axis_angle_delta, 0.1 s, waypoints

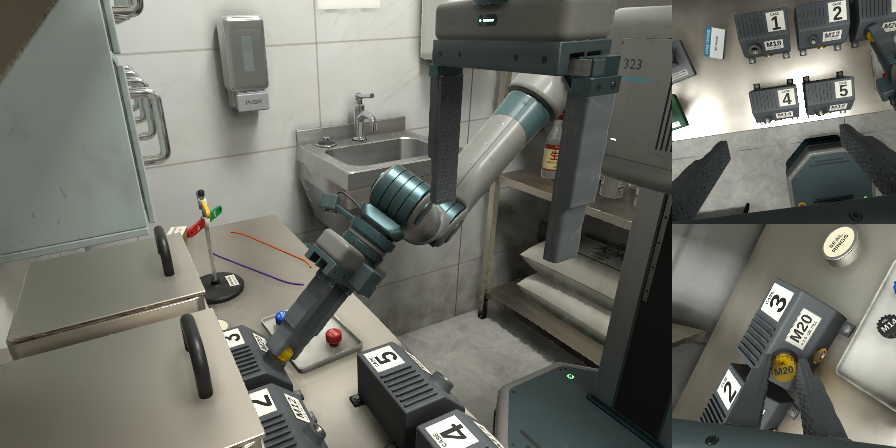R 801 -24 76, 71 -1 -71, -66 -36 -66, 29. L 674 208 327, 0 0 -100, 0 -100 0, 128. Camera 949 487 480, -38 -84 -39, -90 43 -4

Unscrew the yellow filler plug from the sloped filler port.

right position: 0.0 0.1 0.1; rotation: -0.70 0.00 0.72 22.1; gripper: 0.0
left position: 0.0 0.0 0.0; rotation: 0.62 -0.78 0.04 0.1
